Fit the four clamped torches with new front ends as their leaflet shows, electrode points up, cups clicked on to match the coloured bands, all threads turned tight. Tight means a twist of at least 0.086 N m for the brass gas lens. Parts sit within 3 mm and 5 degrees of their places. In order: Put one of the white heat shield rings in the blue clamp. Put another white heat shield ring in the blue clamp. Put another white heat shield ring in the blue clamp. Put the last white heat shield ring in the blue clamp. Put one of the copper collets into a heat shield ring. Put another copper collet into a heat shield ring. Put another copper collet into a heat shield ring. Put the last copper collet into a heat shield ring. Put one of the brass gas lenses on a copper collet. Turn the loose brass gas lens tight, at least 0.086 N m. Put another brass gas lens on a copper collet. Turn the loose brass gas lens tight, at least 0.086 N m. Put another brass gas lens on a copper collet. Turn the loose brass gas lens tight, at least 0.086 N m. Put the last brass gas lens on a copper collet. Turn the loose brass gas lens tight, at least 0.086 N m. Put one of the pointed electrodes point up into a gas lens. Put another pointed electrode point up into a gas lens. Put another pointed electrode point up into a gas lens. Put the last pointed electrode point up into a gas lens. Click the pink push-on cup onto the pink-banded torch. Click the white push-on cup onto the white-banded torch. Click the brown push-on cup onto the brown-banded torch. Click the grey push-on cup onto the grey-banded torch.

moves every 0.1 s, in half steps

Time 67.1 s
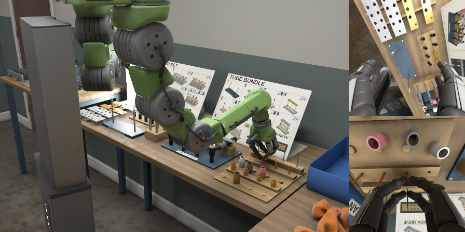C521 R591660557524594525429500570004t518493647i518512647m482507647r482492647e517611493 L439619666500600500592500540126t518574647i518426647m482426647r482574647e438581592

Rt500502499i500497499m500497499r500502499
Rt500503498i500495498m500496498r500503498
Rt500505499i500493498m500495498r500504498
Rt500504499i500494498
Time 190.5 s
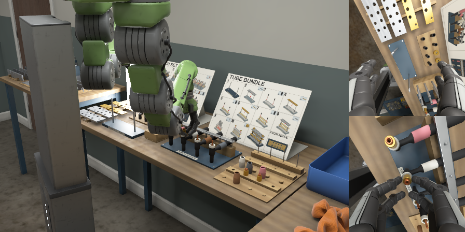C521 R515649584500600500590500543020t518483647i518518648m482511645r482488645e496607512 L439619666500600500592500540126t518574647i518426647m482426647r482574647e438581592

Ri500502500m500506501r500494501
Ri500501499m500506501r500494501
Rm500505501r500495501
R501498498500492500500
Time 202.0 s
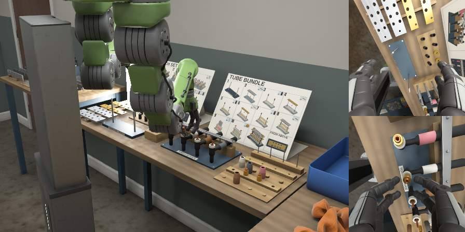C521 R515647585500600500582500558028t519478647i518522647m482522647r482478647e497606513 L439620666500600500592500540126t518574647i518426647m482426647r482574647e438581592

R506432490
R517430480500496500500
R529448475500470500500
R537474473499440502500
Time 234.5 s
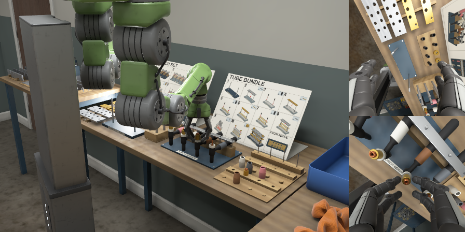C521 R527648570500600500600500507022t519481647i518519647m482519647r482481646e498593499 L439619666500600500592500540126t518574647i518426647m482426647r482574647e438582592

Rr500504500
Rt500502499i500497499m500497499r500503499e499482497
Rt500508497i500489496m500490496r500510496
R498498496500500500500t500513494i500482492m500482492r500517493
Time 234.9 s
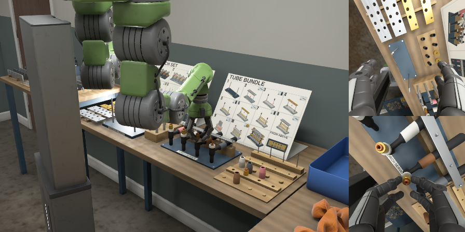C521 R527648571500600500598500520016t519484647i518515647m482514646r482485646e498592499 L439620666500600500592500540126t518574647i518426647m482426647r482574647e438582592

Rt500515493i500479490m500481491r500518491
R499498497t500515494i500478490r500513494
Ri500480491m500490495r500510495
Rt500513495m500491496r500509496
Ri500482493m500492497r500508497
R498498496500508500500t500511496i500484494m500494498r500506498
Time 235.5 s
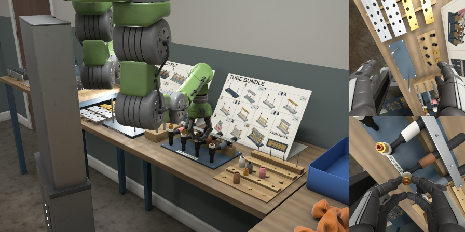C521 R527648571500600500598500521013t519486646i518514646m482505643r482494643e498592499 L439619666500600500592500540126t518574647i518426647m482426647r482574647e438582592

R491498495500550500500t500510496i500485494m500495498r500505498
R485498498501594498500t500509497i500487495m500497499r500504499
R481498500501620498500t500507497i500489496m500498499r500502500
R482498503502626501500t500506498i500491497m500499500r500501500
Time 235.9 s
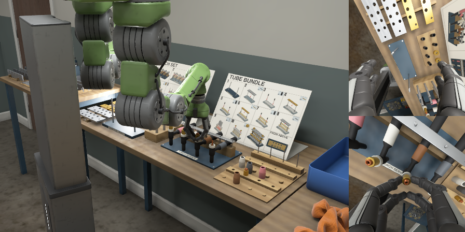C521 R525648571501600500594499467013t519485646i518514646m482506643r482493644e497594499 L439619666500600500592500540126t518574647i518426647m482426647r482574647e438582592

R484500507502626501500t500505498i500492497m500501500r500499500
R488500512500626500500i500494498m500502501r500498501
R491498515500626500500t500504498i500495498m500503501r500497501
R494498515500626500500r500498501
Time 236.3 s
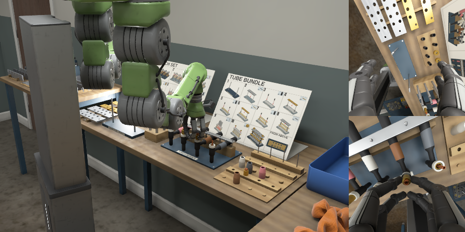C521 R522648574500600500533500406014t519485647i518515646m482508644r482491644e497598501 L439619666500600500592500540126t518574647i518426647m482426647r482574647e438582592

R498500515500624500500t500505498i500494498m500501500r500499500
R502500515500626500500t500507498i500491497m500497499r500503499
R507498516500626500500t500509496i500488495m500494497r500506497
R511498513500626500500t500509496i500487495m500493497r500507497
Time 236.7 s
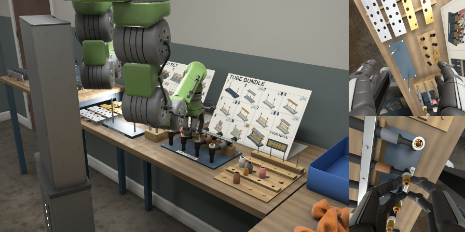C521 R523648577500600500448500415013t518485646i518514646m482507644r482492644e498600506 L439620666500600500592500540126t518574647i518426647m482426647r482574647e438582592

R514498508501626498500t500509497m500496498r500505498
R516498505501626498500r500504499
R518498501503626499500m500496499
R520498498502626501500i500488496m500497499r500503499
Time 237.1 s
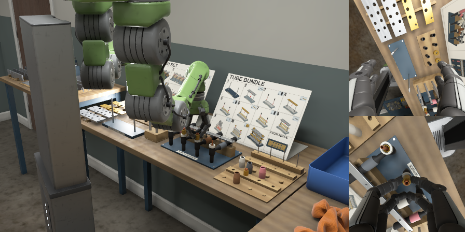C521 R526648580500600500401500487013t518486646i518514646m482506643r482493644e500602508 L439620666500600500592500540126t518574647i518426647m482426647r482574647e438582592

R517498494500626500500t500507498i500490497m500499500r500501500
R518500490500624500500t500505498i500492497m500501500r500499500
R515500486500626500500t500504499i500494498m500503501r500497501
R513500482500626500500t501503499i499495498m500503501r500496501
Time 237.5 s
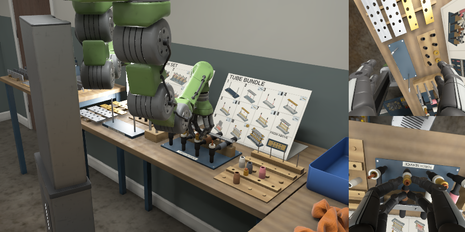C521 R530649578500600500427500569013t518486646i518515647m482507644r482492644e502604508 L439619666500600500592500540126t518574647i518426647m482426647r482574647e438582592

R510498480500626500500t501502499i499495498m500503501
R505500480500624500500t501501499i499496499m500503501r500497501
R502500478500624500500i499496499
R497500477500624500500t500504499i499492498m500499500r500501500
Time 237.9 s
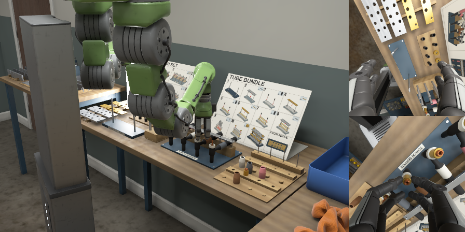C521 R531649575500600500507500600014t519485646i518516647m482511645r482488645e502607506 L439620666500600500592500540126t518574647i518426647m482426647r482574647e438582592

R492500479500626500500t500507498i499488496m500494498r500507498
R488498481500626500500t500508497i499486495m500491497r500509497
R484498484500626500500i499488496m500495498r500505498
R485500486500618500500t500504498i499492497m500499499r500501499
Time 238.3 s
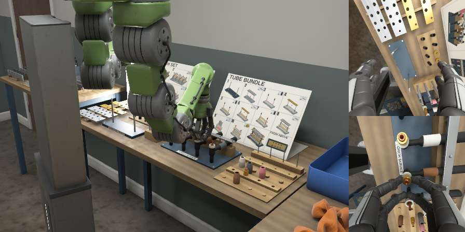C521 R529649572500600500575500566013t519486646i518515647m482506644r482493644e500610503 L439620666500600500592500540126t518574647i518426647m482426647r482574647e438582592

R489500491500576500500t500501500i500497499m500501500r500499500
R496498495500530500500t500499500i500501500m500501500
Rt500499500m500502500r500498500
R499498497500500500500t500498500i500502500m500503501r500497501
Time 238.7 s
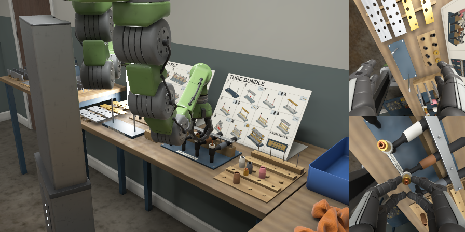C521 R528649571500600500596500527016t519484647i518516647m482508644r482491644e500611503 L439619666500600500592500540126t518574647i518426647m482426647r482574647e438582592

Rt500498500i500503500m500504501r500496501
Rt500496500i500504500m500504501r500496501
Rt500498500i500503500m500506501r500494501
Ri500501500m500507501r500494501
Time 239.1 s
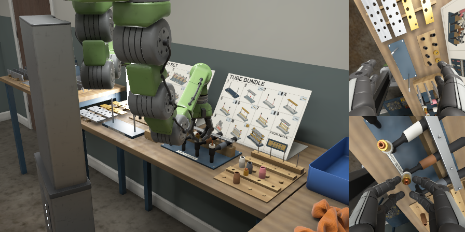C521 R528649571500600500596500527023t519481647i518520647m482513645r482486645e500611503 L439619666500600500592500540126t518574647i518426647m482426647r482574647e438582592

Rm500506501r500494501
R501500498500492500500m500504501
R507500500500452500500m500503501
R511498504500406500500
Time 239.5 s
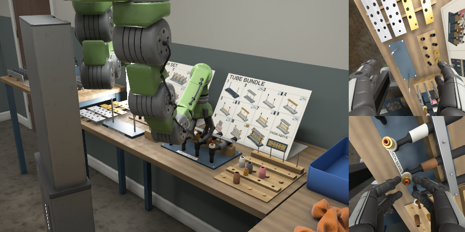C521 R528649571500600500592500539023t519481647i518520647m482518646r482482646e500611503 L439619666500600500592500540126t518574647i518426647m482426647r482574647e438582592

R514498508500382500500
R512498512500376500500
R508498514502376501500
R504498516502376501500
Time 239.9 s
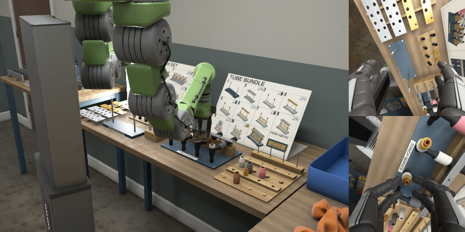C521 R531649574500600500521500598023t519481647i518520647m482519646r482481646e502608506 L439620666500600500592500540126t518574647i518426647m482426647r482574647e438582592

R501498514501376498500
R495498516501376498500
R492498514500376500500
R488498512500376500500
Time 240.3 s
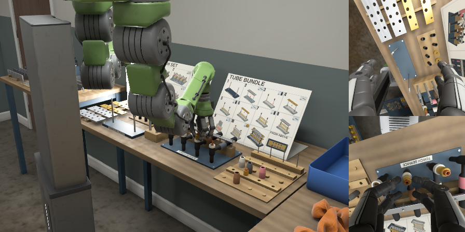C521 R530649578500600500438500578023t519481647i518520647m482519646r482481646e502605508 L439619666500600500592500540126t518574647i518426647m482426647r482574647e438582592

R485498510500376500500
R483500506500376500500
R482498503500376500500
R479498499500376500500
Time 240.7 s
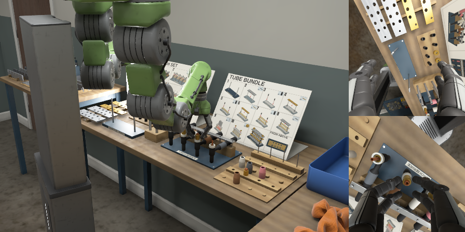C521 R527649580500600500400500502023t519481647i518520647m482519646r482481646e501603509 L439619666500600500592500540126t518574647i518426647m482426647r482574647e438582592

R480498495501376498500
R481498489502376501500
R483498485500376500500
R486500485500384500500
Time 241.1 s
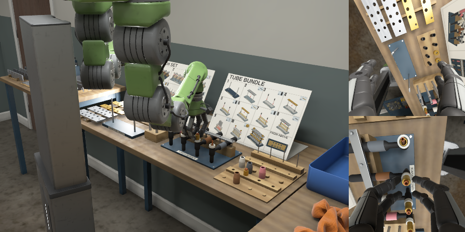C521 R523649578500600500435500424023t519481647i518520647m482519646r482481646e499601506 L439619666500600500592500540126t518574647i518426647m482426647r482574647e438582592

R493500489500424500500
R497500493500470500500
hold
R499498497
Rt500503500i500496500m500498500r500501501
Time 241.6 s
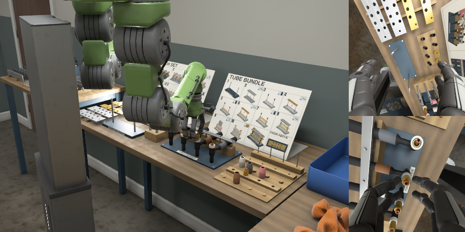C521 R522649577500600500454500411023t519481647i518520647m482519646r482481646e498601505 L439620666500600500592500540126t518574647i518426647m482426647r482574647e438582592

Rt500505500i500494500m500495500r500504501
Rt500505500i500494500
Rt500505500i500495500m500495500r500506500
Rt500503499i500496499m500498500r500503499
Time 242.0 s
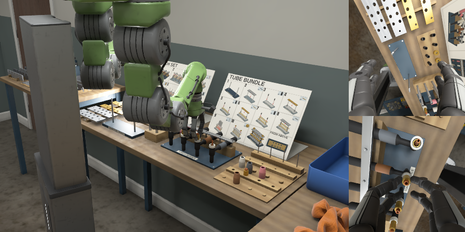C521 R523649577500600500453500412015t519485647i518515648m482515646r482485647e498601505 L439619666500600500592500540126t518574647i518426647m482426647r482574647e438582592

Rt500506497i500491496m500494497r500507497
Rt500509496i500486494m500490496r500510495
Rt500510495i500486493m500490495r500510495
Rt500511496i500485494m500492497r500508497
